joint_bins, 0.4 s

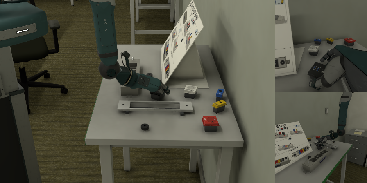R joints -68 79 98 -53 59, 247 557 887, -29 65 -70, 91 42 1, 44, tips 15 7 125, 15 87 126, 6 43 74. Torso joints 865. Base. Camera 1156 -211 1536, -71 52 -48, 60 80 -2

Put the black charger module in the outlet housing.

126 98 130 195 56 116 128 128 128 128 128 128 128 128 128 128 128 128 128
